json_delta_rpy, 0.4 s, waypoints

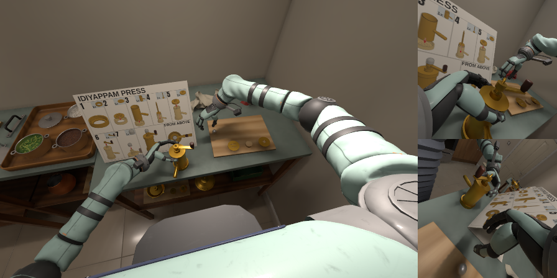R 508 -110 112, -1 0 -100, -4 100 0, 36, tips 13 15 104, 20 64 105, 5 63 105. L 410 41 113, -11 -93 -34, -99 11 0, 58, tips 13 -2 105, 20 -73 106, 5 -72 105. Base. Head -13 54. Camera 78 -16 661, 55 -13 -83, -22 -98 1

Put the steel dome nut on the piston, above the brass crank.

{"right": {"position": {"x": 30.0, "y": -42.0, "z": -52.5}, "rotation": {"roll": 0.1, "pitch": -0.4, "yaw": -18.9}, "thumb": {"thumb_x": 0.2, "thumb_y": -0.1, "thumb_z": 0.0}, "index": {"index_x": 0.0, "index_y": 0.1, "index_z": 0.0}, "middle": {"middle_x": 0.0, "middle_y": -0.2, "middle_z": 0.0}}, "left": {"position": {"x": 0.0, "y": -0.3, "z": -0.5}, "rotation": {"roll": 0.1, "pitch": -0.1, "yaw": -0.1}, "grip": 0.54, "thumb": {"thumb_x": -1.5, "thumb_y": -18.5, "thumb_z": -0.8}, "index": {"index_x": -1.1, "index_y": 8.7, "index_z": -0.2}, "middle": {"middle_x": 0.2, "middle_y": 8.2, "middle_z": -1.2}}, "base": {"forward": 0.1, "left": 0.0, "turn_left": 0.0}}
